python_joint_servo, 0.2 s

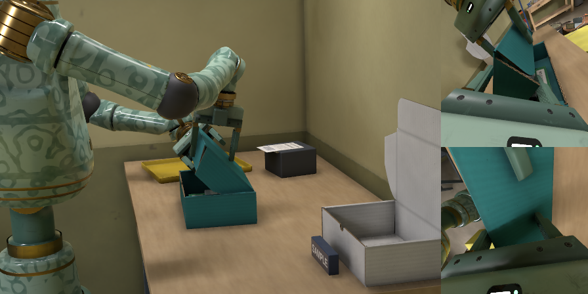R joints 64 8 -70 79 114 -126 23, 430 -3 992, -19 3 -98, 98 -5 -19, 83. L joints 19 35 -37 89 135 -58 -118, 431 78 972, 18 -97 -18, -74 -2 -67, 84. Torso joints 434. Base. Camera 160 -1687 1377, 17 96 -21, 98 -18 -5
right.servo_j([1.125, 0.134, -1.227, 1.371, 1.988, -2.192, 0.394])
right.gripper.move(0.083)
left.servo_j([0.339, 0.604, -0.648, 1.560, 2.359, -1.006, -2.057])
left.gripper.move(0.084)
torso.move(0.434)
base.move(0.000, 0.000, 0.000)

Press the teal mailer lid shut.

right.servo_j([1.102, 0.150, -1.236, 1.425, 1.931, -2.174, 0.411])
right.gripper.move(0.082)
left.servo_j([0.277, 0.762, -0.603, 1.693, 2.341, -0.945, -2.007])
torso.move(0.433)
base.move(0.000, 0.000, -0.001)
